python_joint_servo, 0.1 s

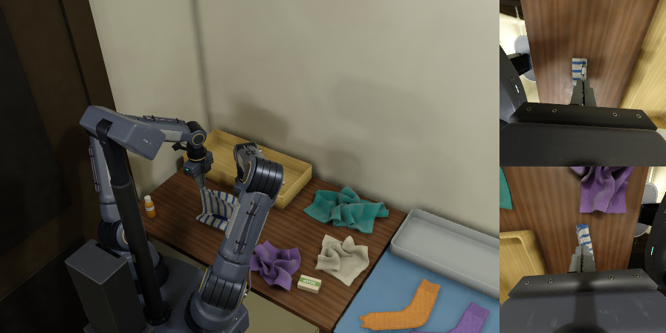R joints -22 33 11 96 -26 65 -44, 431 -34 160, 0 0 -100, -100 0 0, 2. L joints 1 20 16 104 -28 64 -62, 427 178 162, 0 0 -100, 100 0 0, 2. Torso joints 493. Base. Camera -607 -828 1376, 62 47 -63, 57 -82 -5
right.servo_j([-0.377, 0.569, 0.200, 1.678, -0.451, 1.137, -0.773])
right.gripper.move(0.002)
left.servo_j([0.014, 0.355, 0.273, 1.818, -0.480, 1.121, -1.080])
left.gripper.move(0.002)
torso.move(0.493)
base.move(0.000, 0.000, 0.000)

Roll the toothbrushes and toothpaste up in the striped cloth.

right.servo_j([-0.391, 0.541, 0.202, 1.738, -0.455, 1.107, -0.742])
right.gripper.move(0.000)
left.servo_j([0.016, 0.309, 0.276, 1.892, -0.478, 1.087, -1.066])
left.gripper.move(0.000)
